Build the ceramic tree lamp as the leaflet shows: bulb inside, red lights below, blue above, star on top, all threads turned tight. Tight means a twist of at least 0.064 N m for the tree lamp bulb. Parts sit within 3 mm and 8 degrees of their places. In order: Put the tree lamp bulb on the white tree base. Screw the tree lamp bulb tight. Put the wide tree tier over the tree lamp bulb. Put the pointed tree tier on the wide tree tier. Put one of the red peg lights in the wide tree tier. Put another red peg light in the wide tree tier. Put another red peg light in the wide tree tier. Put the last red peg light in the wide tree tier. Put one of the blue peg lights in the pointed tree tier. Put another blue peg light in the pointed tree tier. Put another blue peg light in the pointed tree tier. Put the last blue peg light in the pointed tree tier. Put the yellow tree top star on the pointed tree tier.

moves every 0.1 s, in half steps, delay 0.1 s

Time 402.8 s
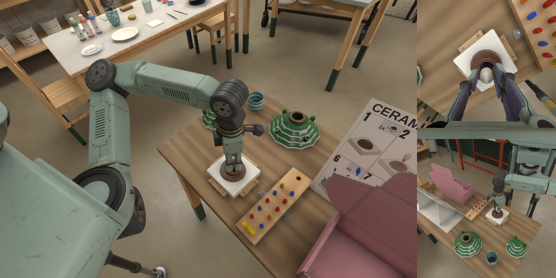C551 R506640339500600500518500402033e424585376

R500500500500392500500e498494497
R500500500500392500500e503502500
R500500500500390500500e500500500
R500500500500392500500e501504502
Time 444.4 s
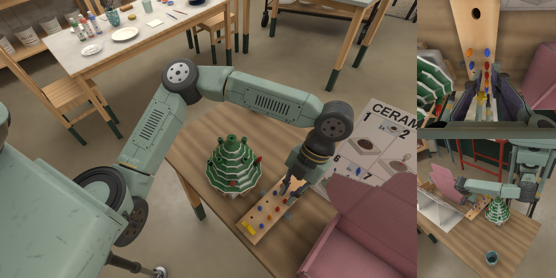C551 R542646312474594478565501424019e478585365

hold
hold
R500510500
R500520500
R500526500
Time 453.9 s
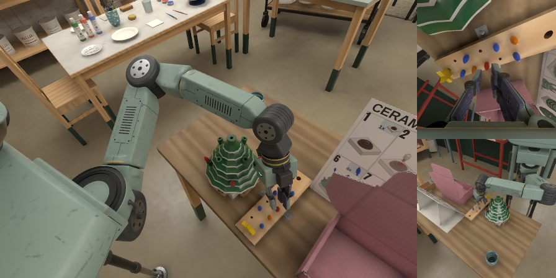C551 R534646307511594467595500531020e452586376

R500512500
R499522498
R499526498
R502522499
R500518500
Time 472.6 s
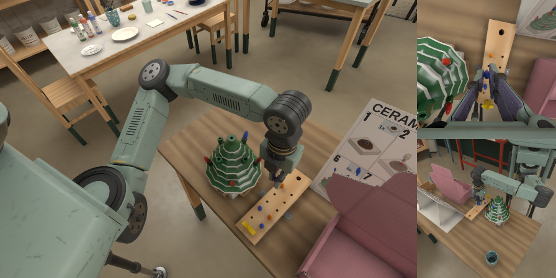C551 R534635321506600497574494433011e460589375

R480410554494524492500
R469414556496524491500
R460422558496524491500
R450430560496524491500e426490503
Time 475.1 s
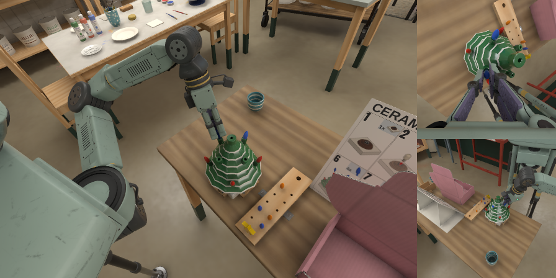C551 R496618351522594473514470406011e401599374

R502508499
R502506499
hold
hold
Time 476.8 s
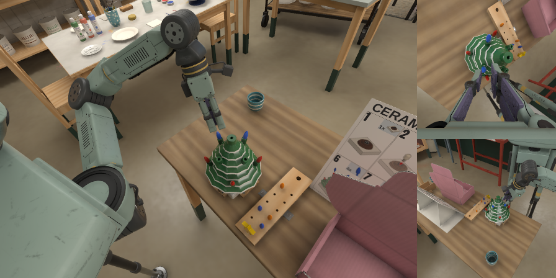C551 R496609351522594473508471405019e405595375

R574474425507534490500
R570500413507534490500
R557528408507534490500
R550544408506534491500
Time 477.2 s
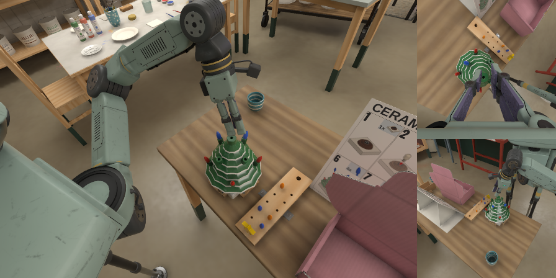C551 R511602337521594473479477405019e422589377

R543558408506534491500
R535568408506536491500
R526576415506536488500
R516584420506534488500
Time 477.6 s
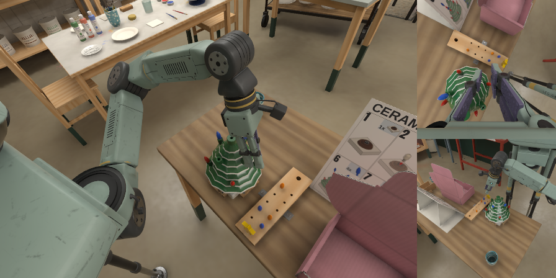C551 R519612318520594472456483412019e436590379

R508592428505534489500
R501596433506534491500
R498592442506534491500
R496586449506536491500
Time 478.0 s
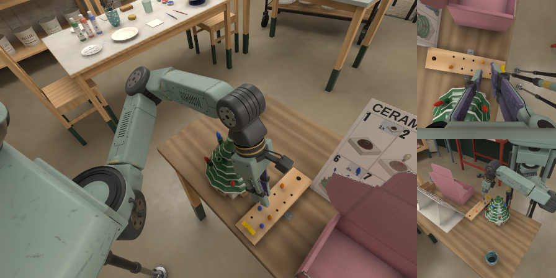C551 R522628305519594472437490423019e446597380

R496570466505536489500
R497550482505532489500
R498526494503520493500
R499510498
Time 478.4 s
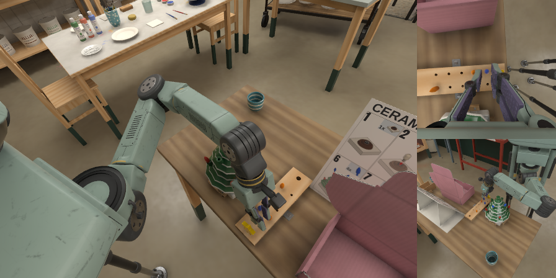C551 R521645296519594471418499443019e452605381

hold
hold
R500510500
R500520500
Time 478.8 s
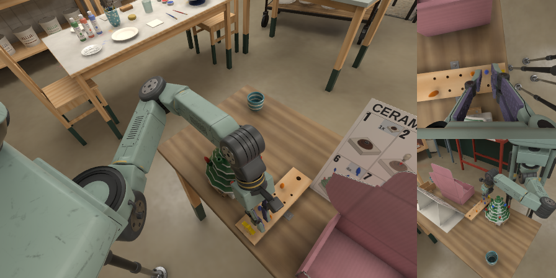C551 R521646295519594471416500446019e452606381

R500526500
R500524500
R500518500
R500512500
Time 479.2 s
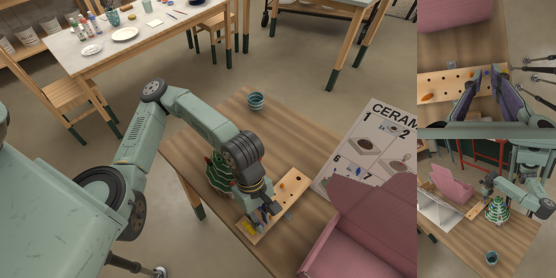C551 R521650295519594471416500446019e452608381

R500506500
hold
hold
R500500500502500499490
hold
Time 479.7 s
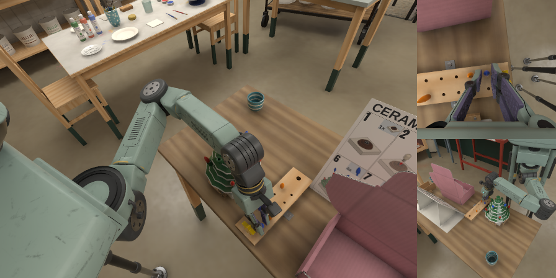C551 R521652295519594471416500446019e452609381

R500500500
hold
hold
hold
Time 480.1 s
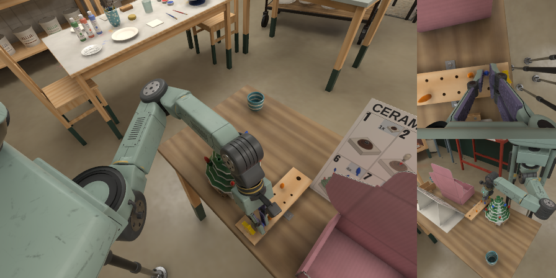C551 R521652295519594471416501446012e452609381

R500500500501500502497
R500500500501500502497
R500500500500500500497
R500500500500500500497
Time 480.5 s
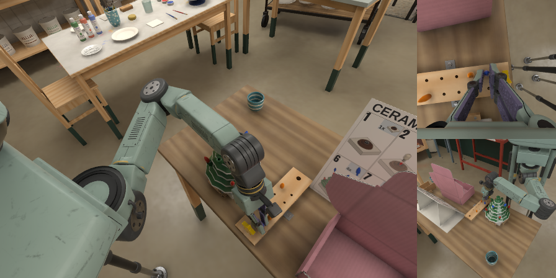C551 R521652295518594472416500446011e452608381

R500500500500500500497
hold
hold
R500494500
R500486500
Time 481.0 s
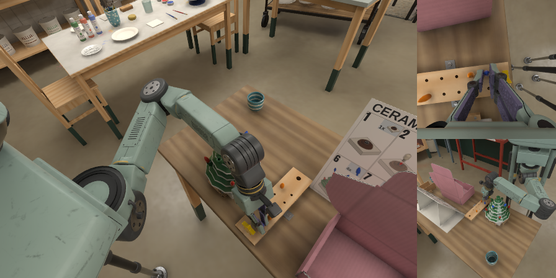C551 R521652295519594472416500446011e452608381

R500474500
R501462502
R499452508503498505500
R497446517510494507500
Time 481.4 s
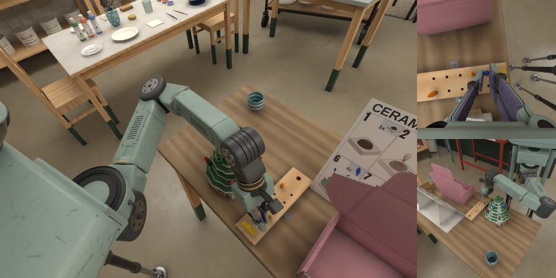C551 R521646296519594472416500446011e452606381

R495436538514494510500
R492428555514494510500
R490426569513494511500
R488428570513494511500
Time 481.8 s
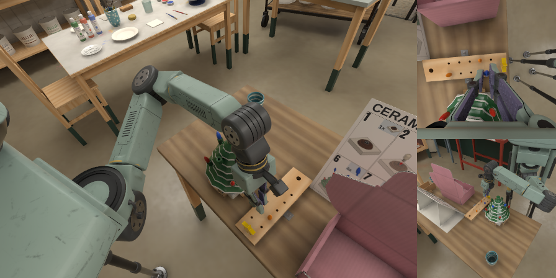C551 R520632304514597481419500442011e451595379

R489430571513494511500
R489430571514494510500e483464490
R490438569515494511500
R490450561515494511500
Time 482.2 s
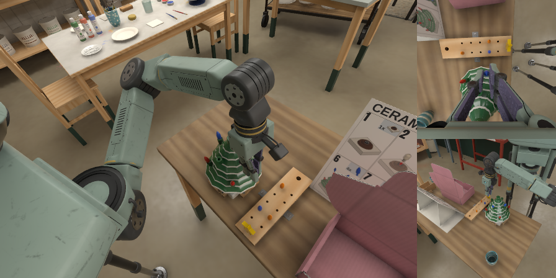C551 R518618319507599491421500438011e446588377

R491476546515494511500
R492498530514496510500
R495508513
R497504507504498502500
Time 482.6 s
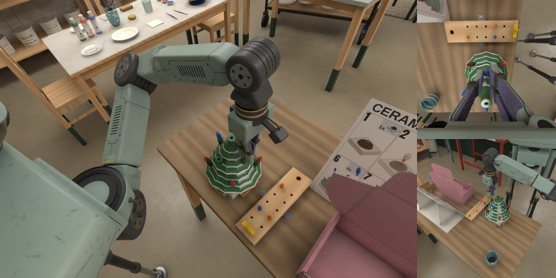C551 R516613327501600500423500436011e445582375

hold
hold
R500506500501500502500
R498514501
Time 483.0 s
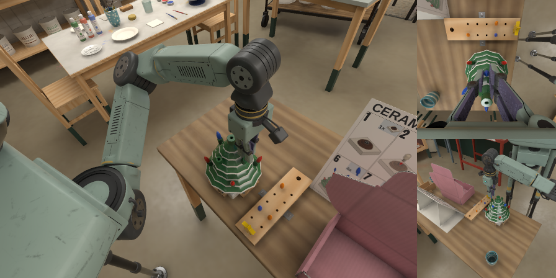C551 R516614327500600501424501435011e445581375

R497516502501500502500
R496514505
R498512504
R498512504
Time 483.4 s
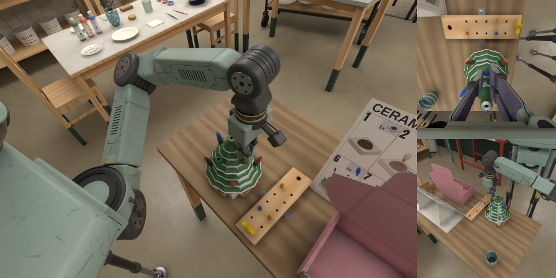C551 R515617328499600502424500435011e444582375

R498508501
R498506501
hold
hold
R500502500500500500504
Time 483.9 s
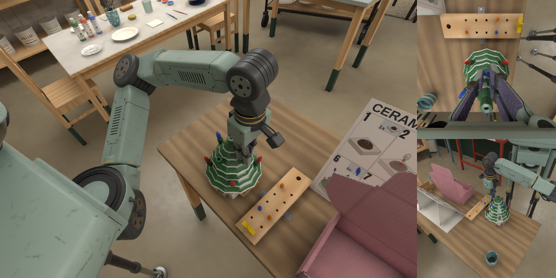C551 R515618328499600502424500435011e444583376

hold
hold
hold
R502496499
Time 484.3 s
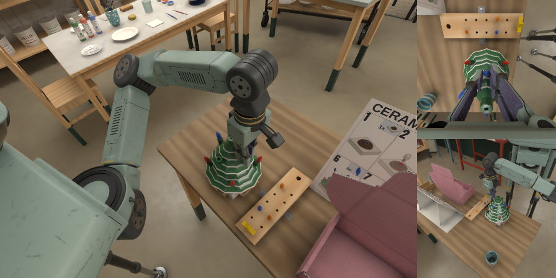C551 R515618328499600502424500435015e444584376

R502492499
R504480495
R507464490
R513468481500500500504
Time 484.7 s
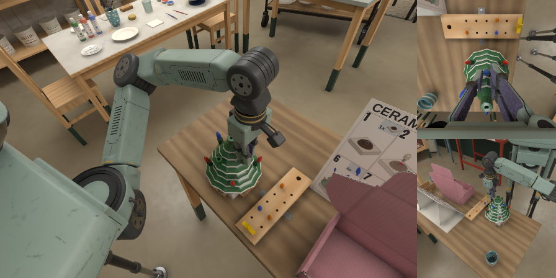C551 R515616328499600502424500435015e444582376

R515488470
R517526458
R517564451
R517588448499500498500
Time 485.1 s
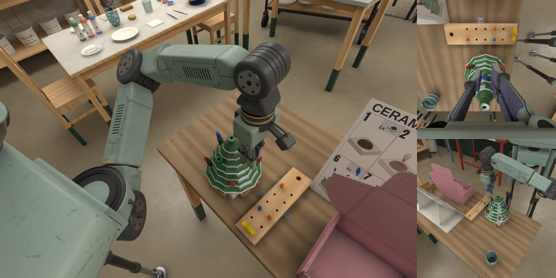C551 R518614322499600502424500435020e449579373

R514596448
R514596451497500500500
R513586456
R510574466
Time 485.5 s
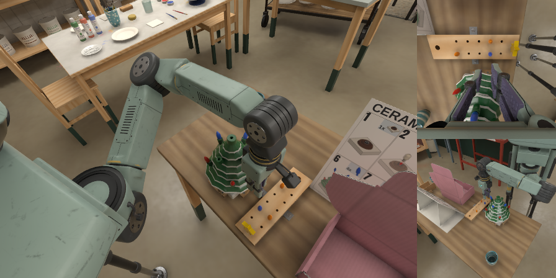C551 R521633311499600501424500435020e458583373

R505558479
R501536492498500497500
R500516497
hold
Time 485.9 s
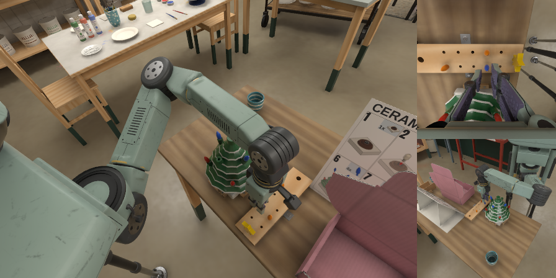C551 R523646307500600500424500435019e462587373

hold
hold
R500512500
R500526500
R500530500
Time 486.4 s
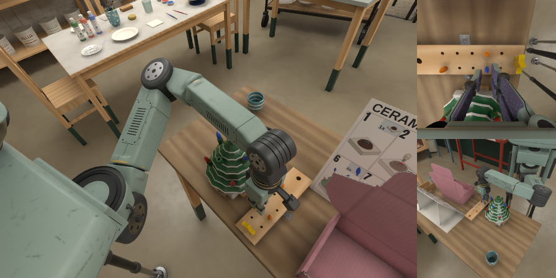C551 R523648307500600500424500435020e462588374

R500524500
R500518500
R500512500
R500506500
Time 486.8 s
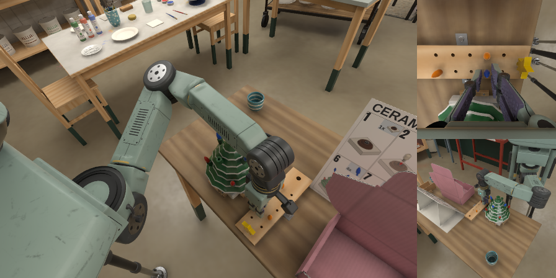C551 R523652307500600500424500435019e463590374

hold
hold
R500500500500500500489
hold
hold
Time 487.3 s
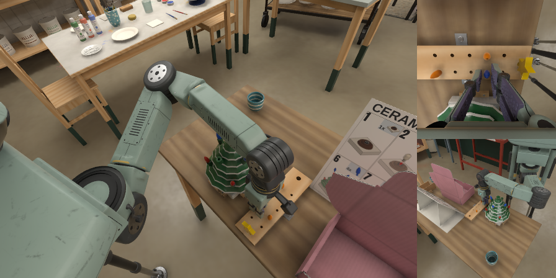C551 R523653307500600500424500435018e463590374

hold
hold
hold
hold
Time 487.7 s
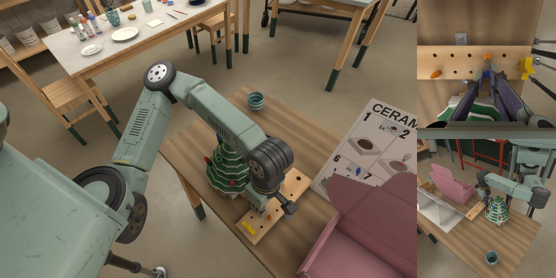C551 R523653307500600500424500435011e463590374

hold
R500494500
R500486500
R500474500
R500462500
R497446502505500497500
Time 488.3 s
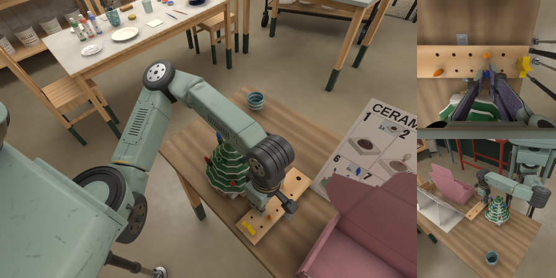C551 R523650306500600500424500435011e462589374

R493434507509500491500
R474426519511500487500
R456422531511500487500e433474506
R439426541511500487500e417488510
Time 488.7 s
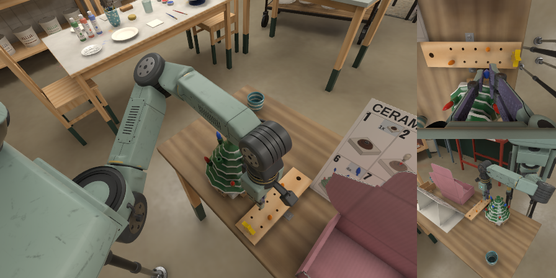C551 R520637308506600505424508436011e457582373

R430430547509500489500
R424438552510500490500
R424442552510500490500
R428448551512500489500
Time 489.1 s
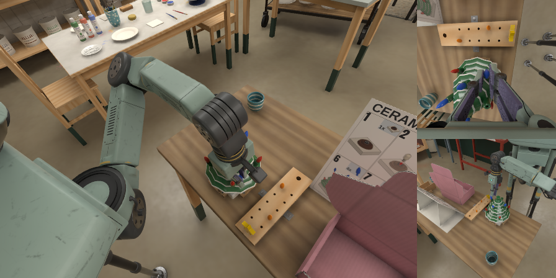C551 R507623317515598512425519437011e438581376

R436456548512498489500e403512495
R457480536512498489500e417502488
R477500523510500490500e439500487
R494508512e468500493
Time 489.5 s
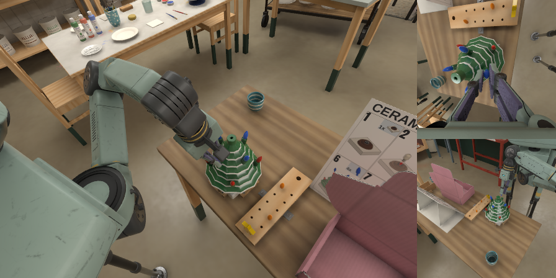C551 R494614327524595520428531438011e418584375

R499504506e490500497
hold
hold
R501506502501500502500
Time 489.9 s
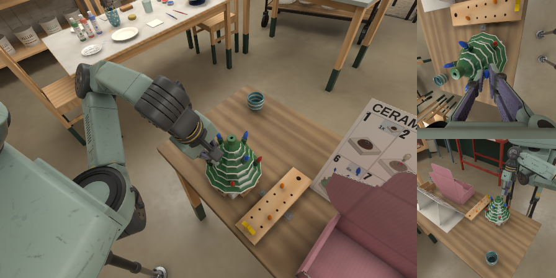C551 R493615328526594522428534439011e414584374

R502512503
R504516502
R504514502
R502512503
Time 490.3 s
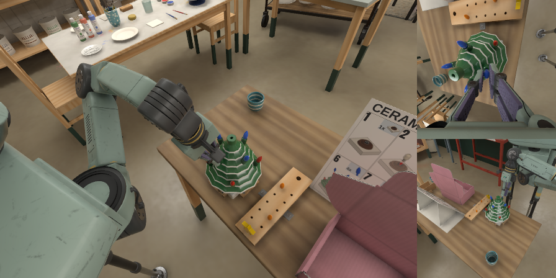C551 R494617329525594522428534439011e415585374

R502510503
R502508503
R501506502
hold
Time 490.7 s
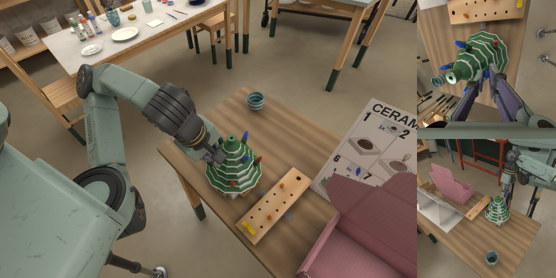C551 R494619329525594522428534439011e415586375

hold
R500500500500500500505
hold
hold
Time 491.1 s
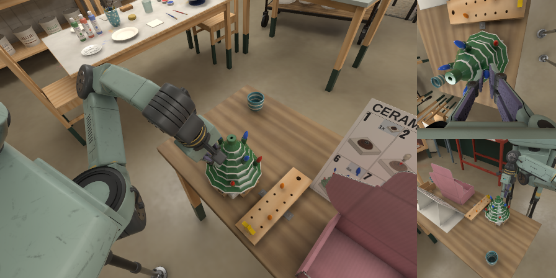C551 R494620329525594522428534439011e415586375

hold
hold
R499496498
R498488497
R493472493
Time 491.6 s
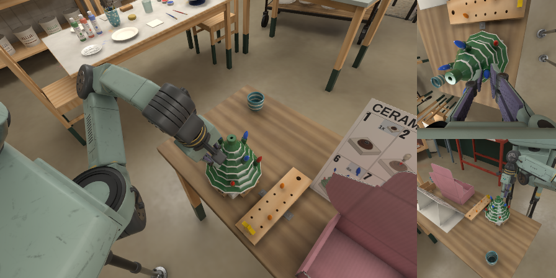C551 R494619329525594522428534439016e415586375

R491460487500500500505
R496468473496498505500
R510490459493498510500
R529520440489500513500
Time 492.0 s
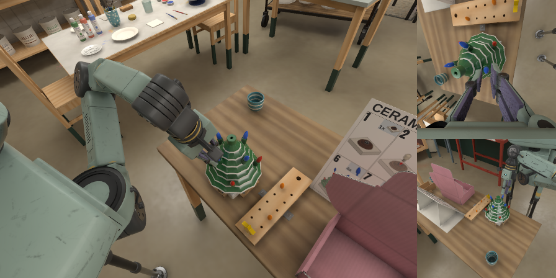C551 R493613326524595522428533439020e416581373

R540546429489500513500e583462495
R544560424488500511500e613488503
R546564423488500511500e633516511
R546568423488502511500e641534508
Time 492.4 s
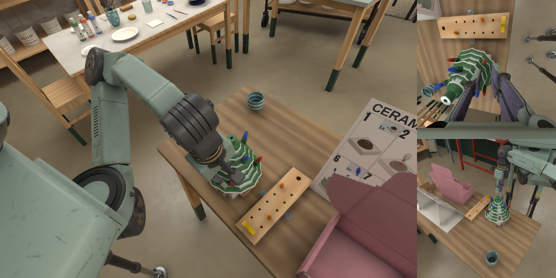C551 R499619315516597516426523437021e433574372

R547566425488502511500e640548501
R542562431488500511500e617542492
R536560440488500511500e593532485
R523550459488500511500
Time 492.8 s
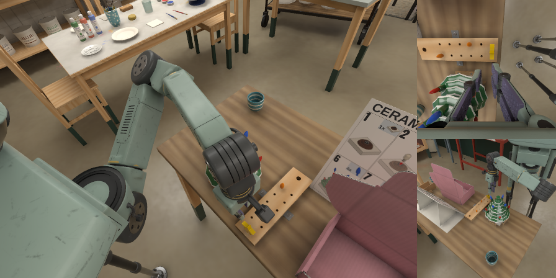C551 R508632299508599508424511436021e461581372

R513540476490500510500
R506522491492500506500
hold
R500500500
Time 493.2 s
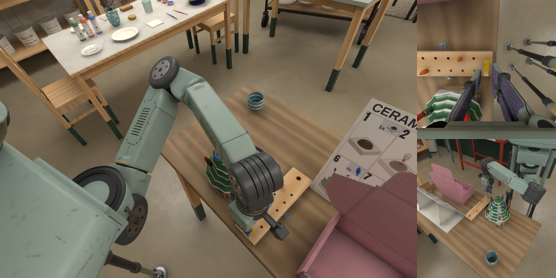C551 R513642292500600501424500435021e469586370

hold
R500502500
R500516500
R500530500
